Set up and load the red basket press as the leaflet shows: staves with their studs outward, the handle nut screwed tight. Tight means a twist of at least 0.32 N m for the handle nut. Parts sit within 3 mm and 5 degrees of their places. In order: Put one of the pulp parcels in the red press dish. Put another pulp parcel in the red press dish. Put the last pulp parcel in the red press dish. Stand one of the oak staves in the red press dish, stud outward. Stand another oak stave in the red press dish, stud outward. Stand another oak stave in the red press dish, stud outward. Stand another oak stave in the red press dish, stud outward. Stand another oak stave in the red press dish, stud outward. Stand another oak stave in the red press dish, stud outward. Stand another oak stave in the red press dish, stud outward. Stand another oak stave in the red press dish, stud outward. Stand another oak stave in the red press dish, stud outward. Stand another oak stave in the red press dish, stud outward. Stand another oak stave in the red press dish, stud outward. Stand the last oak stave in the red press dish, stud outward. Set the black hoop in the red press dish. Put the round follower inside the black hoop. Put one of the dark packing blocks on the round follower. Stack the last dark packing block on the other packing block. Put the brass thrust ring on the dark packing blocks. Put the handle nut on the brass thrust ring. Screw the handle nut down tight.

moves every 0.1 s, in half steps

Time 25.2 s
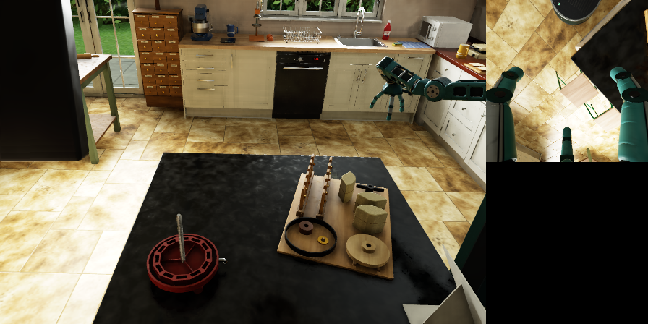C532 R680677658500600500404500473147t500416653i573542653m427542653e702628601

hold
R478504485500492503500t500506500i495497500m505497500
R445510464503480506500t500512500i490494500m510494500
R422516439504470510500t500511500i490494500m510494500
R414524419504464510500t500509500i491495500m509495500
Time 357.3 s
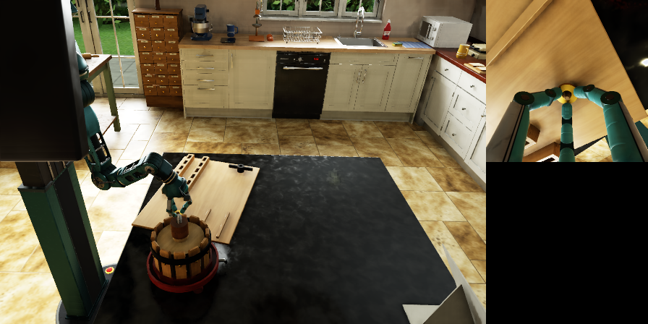C532 R435733525500600500401500486023t500482652i519511652m482510652e362705543

R501460499t500518491i478487487m524486485
R510438485499504499500
R525432462499508499500t500519489i476486485m526485483
R536428440499512499500
R541422424497516497500t500521488i474485483m528484481
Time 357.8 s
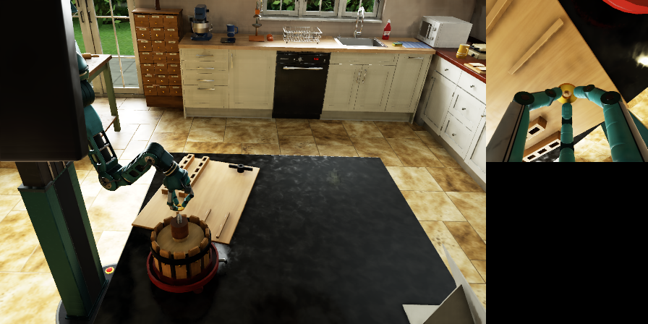C532 R439718518501600499400501491023t500482652i519511652m482510652e374702537

R538418416497518497500
R536414413496518499500t500522488i473484482m529483480
R530412413496516499500t500520489i475486484m527485482
R523410414496516501500
R517410411494516503500
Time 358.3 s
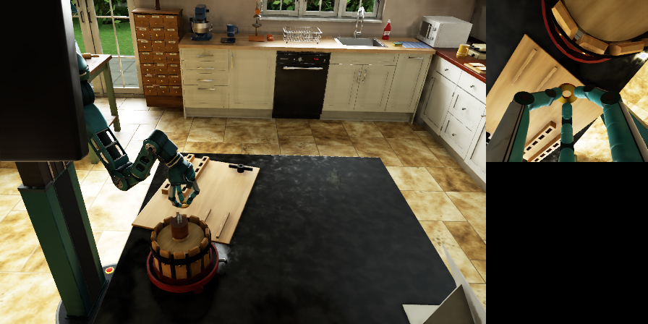C532 R448696495502600496400502507023t500482652i519511652m482510652e393689521

R514408411494514503500
R509410411496512501500
R504412407497512503500
R503426400501512501500
R505444390506510500500
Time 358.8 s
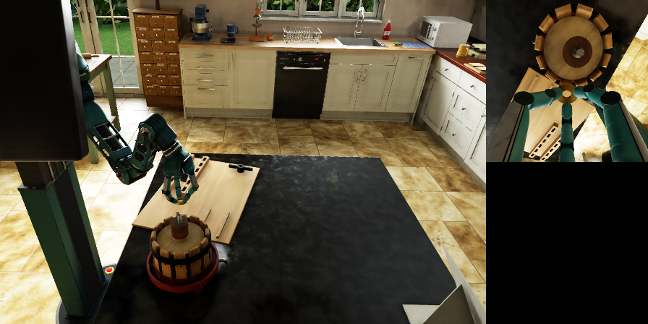C532 R450675473499600493402500517023t500482652i519511652m482510652e403668502

R505472401507506499500t500523487i472484481m530483479
R505502431509502497500t500525485i469482478m533481476
R505516465507500496500t500528483i466481474m536479472
R504510490
Rt500526485i469482477m533481475
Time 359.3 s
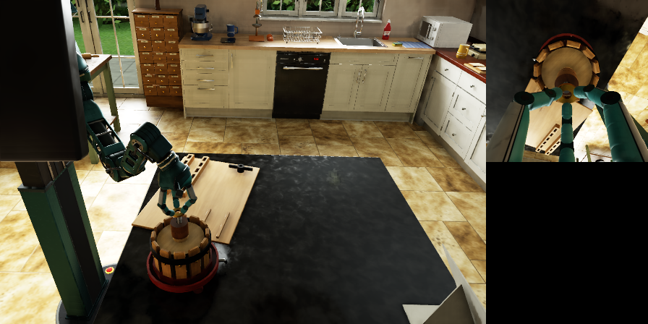C532 R451672454500600501402500521023t500482652i519511652m482510652e401659493

Rt500520489i475486484m527484482
R500502500
hold
hold
hold
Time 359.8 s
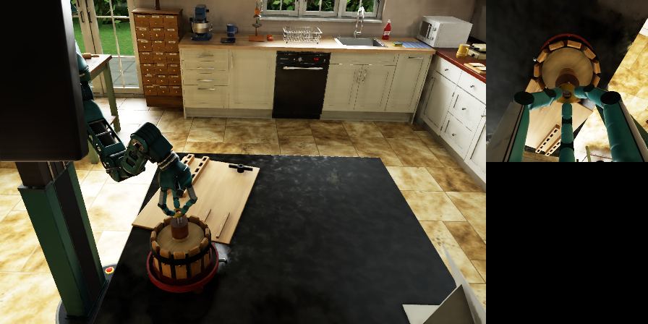C532 R451672454500600500402500521023t500482652i519511652m482510652e401660493

hold
R499500501
R499504501
R499510499
R499512499
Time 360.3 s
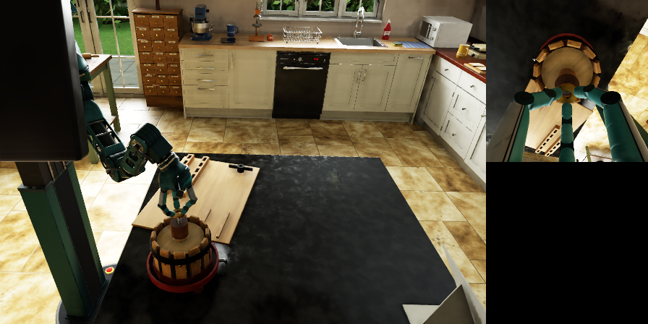C532 R451673455500600500402500521023t500482652i519511652m482510652e401660493

R500510500
R501510501
R501508501
hold
hold
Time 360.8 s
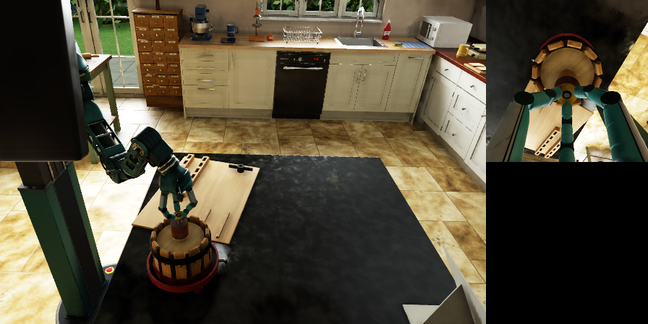C532 R451675454500600500402500521023t500482652i519511652m482510652e400662494

hold
R499508501
R499516501
R500522500
R500520500
R500518500
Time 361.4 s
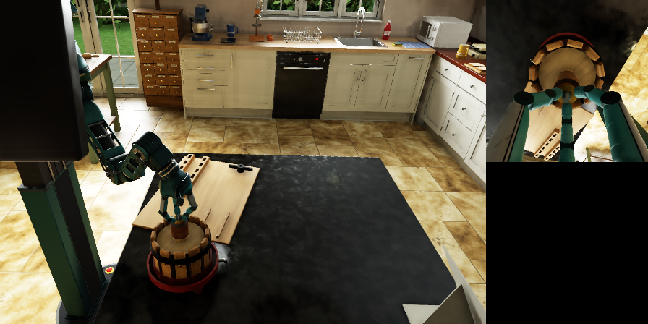C532 R451679455500600500402500521023t500482652i519511652m482510652e399664495

R500510500
R500504500
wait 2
Rt500517491i478488487m523486485
R500502500499500501500t500504496i491495494m510494493
Rt500488500i506504500m493504499
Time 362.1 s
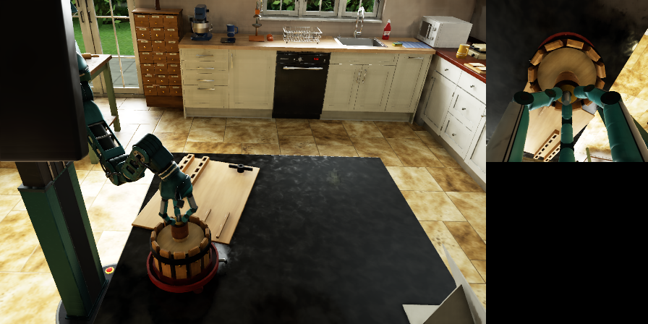C532 R451681455500600500402500521023t500482651i519511651m482510652e399665495

Rt500483501i512507501m487507500
Rt500482502i514508502m485509502
Rt500491501i509505501m490506501
Ri503502500m497502500
Rt500501500
Rt500501500
hold
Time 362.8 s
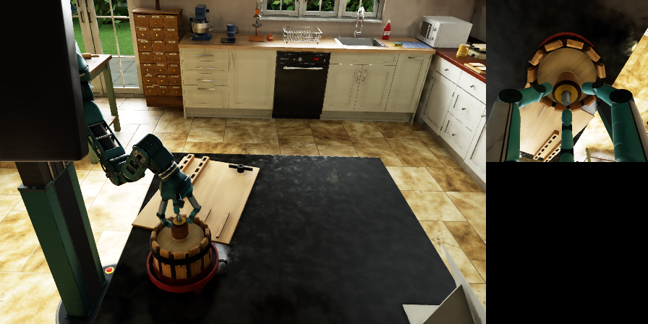C532 R451681455500600500402500521054t500465652i531518652m469518652e399665495

hold
hold
R499486501
R499462501
R504446524500494503500
R513450562498482507500
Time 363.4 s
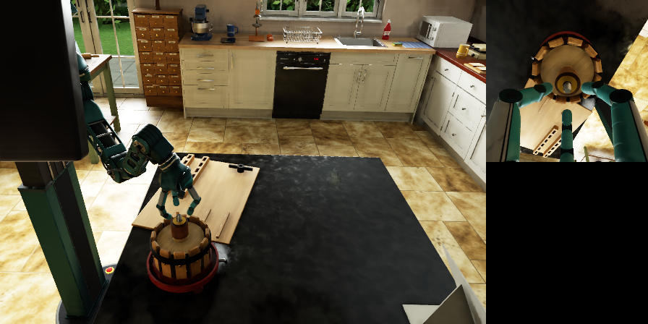C532 R451673458498600499402499518054t500465652i531518652m469518652e401662494

R529460594496474507500
R549470608496472504500
R562482613499472501500
R564492613501472499500
R562500613504472501500
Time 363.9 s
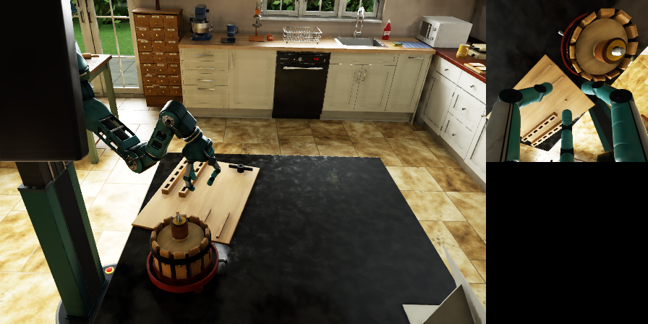C532 R465667486497600496400497492054t500465652i531518652m469518652e412660507

R555506614504472504500
R550510621506472506500
R546514622507472507500
R546516622507472507500
R545518621506472503500
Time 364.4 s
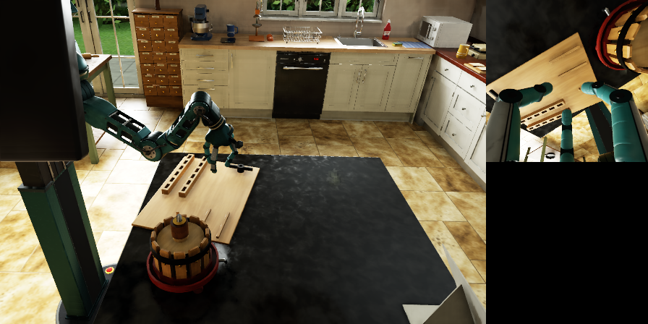C532 R478671518491600500406491467054t500465652i531518652m469518652e421658524

R543518620506470500500
R542518621506470500500
R539516621504470499500
R536516624503468497500
R532516625503466497500
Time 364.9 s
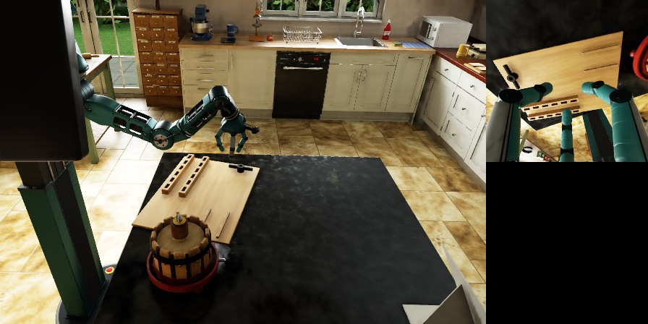C532 R489675550491600500419493441054t500465652i531518652m469518652e426656541

R530516626504466496500
R526516628503464494500
R522516626500462494500
R519514626502460493500
R518514628502460493500
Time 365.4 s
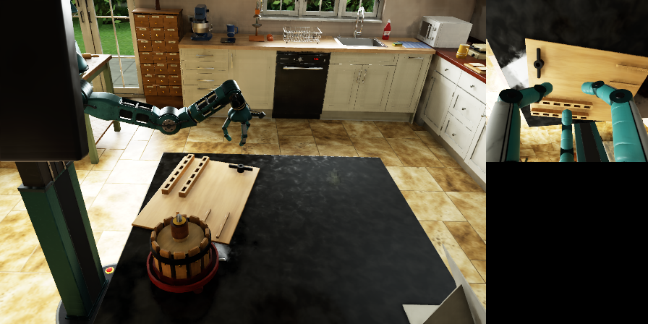C532 R495680584495600499444497417054t500465652i531518652m469518652e428649559

R515514628502460493500
R512514628503462492500
R507512599504470493500
R503506547
R503500509
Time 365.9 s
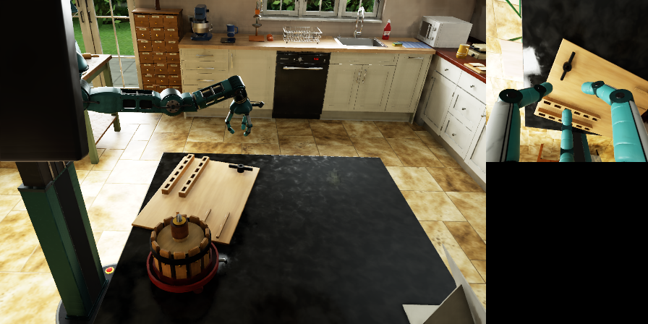C532 R497683608500600499466499406054t500465652i531518652m469518652e429636572

R503498494501500499500
R501500496
hold
hold
hold
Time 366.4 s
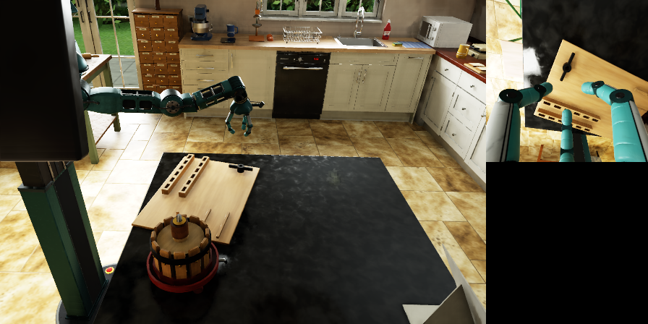C532 R498683607500600500466500406054t500465652i531518652m469518652e429636572

R501500501
hold
hold
hold
R500506500e500510500
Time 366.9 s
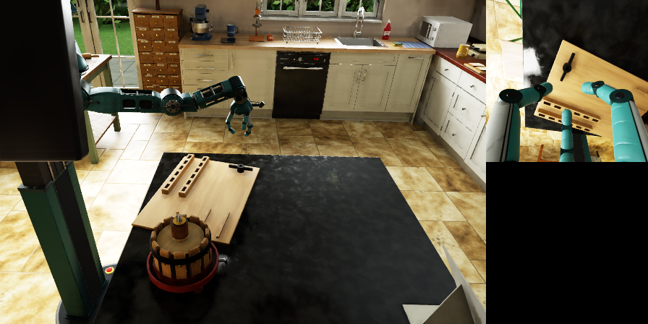C532 R498683607500600500466500406054t500465652i531518652m469518652e429635572

R500518500e500520500
R500530500e500532500
R500540500e500542500
R500552500e500550500
R500560500e499554499
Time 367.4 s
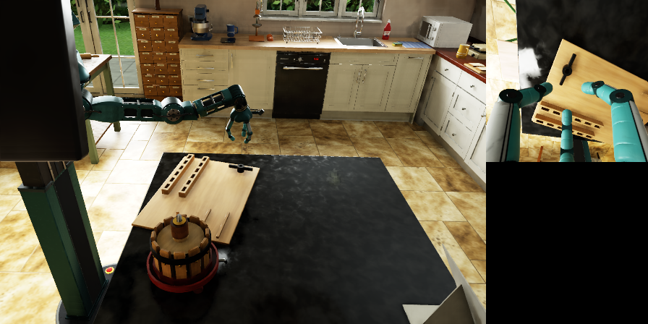C532 R498693607500600500466500406054t500465652i531518652m469518652e429645572

R500558500e499552499
R500548500e500548500
R500546500e500546500
R500544500e500546500
R500544500e500546500
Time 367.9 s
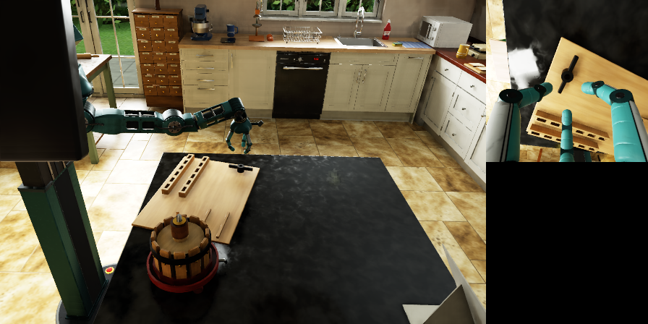C532 R498707607500600500466500406054t500465652i531518652m469518652e429658572

R500544500e500546500
R500544500e500546500
R500546500e500546500
R499546499e500546500
R499540499e500540500
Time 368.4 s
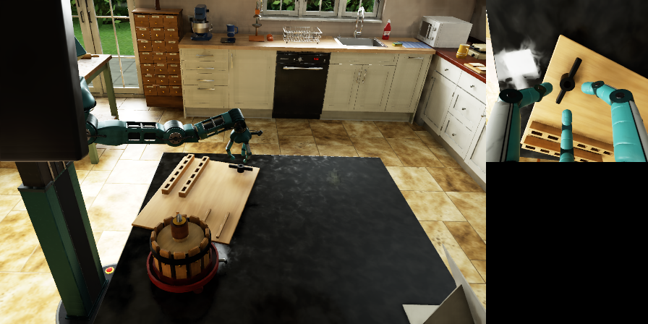C532 R498719607500600500466500406054t500465652i531518652m469518652e429670572

R500532500e500534500
R500524500e501530501
R500512500e501520501
hold
hold
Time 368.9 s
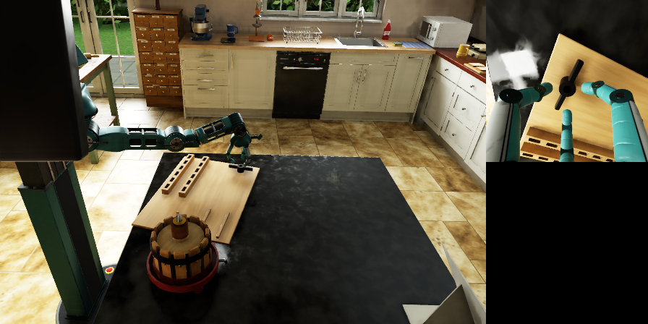C532 R498723607500600500466500406054t500465652i531518652m469518652e429676572

hold
hold
hold
hold
R500500500
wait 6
R500500497
hold
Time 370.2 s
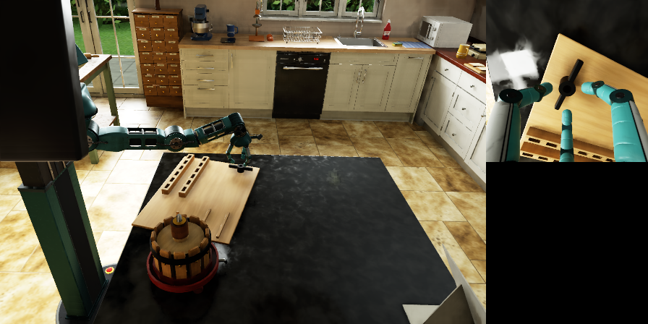C532 R498722607500600500466500406054t500465652i531518652m469518652e429676572

hold
hold
R500520500500498500500
R501540499
R501544499500498500500
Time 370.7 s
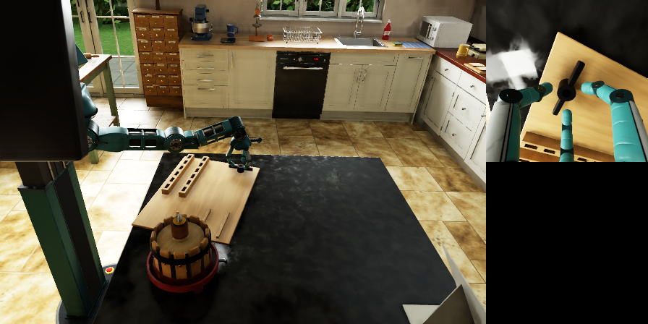C532 R498728607500600500467500406054t500465652i531518652m469518652e429677572

R501532499
R500518500
R500510500
R500504500
hold
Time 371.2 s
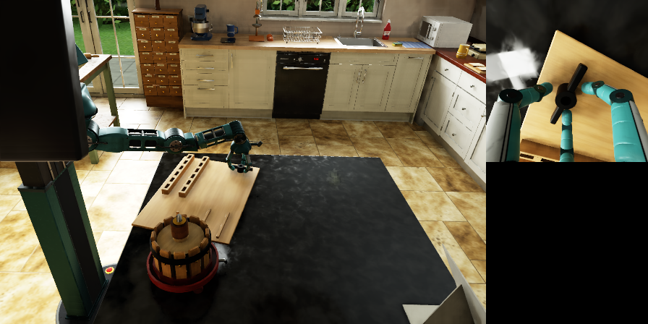C532 R498731607500600500467500406054t500465652i531518652m469518652e429679572

hold
Rt500505500i496498500m504498500
hold
Rt500505500i496498500
Rt500505500i496498500m504498500
Rt500505500i496498500m504498500
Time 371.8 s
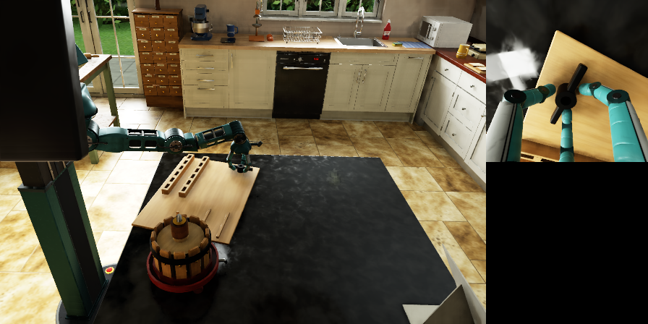C532 R498731607500600500467500406044t500471652i527515652m473515652e429679572

Rt500505500i496498500
Rt500505500i496498500m504498500
Rt500499500i496498500m504498500
Rt500499500i496498500
Ri496498500m504497500
